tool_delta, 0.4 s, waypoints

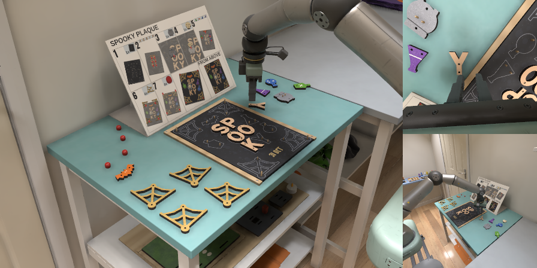R 153 679 1218, 1 100 -1, -5 0 -100, 22. Base. Camera 1537, -1 56 83, 100 1 0

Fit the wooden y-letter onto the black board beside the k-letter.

R504477511501499512501
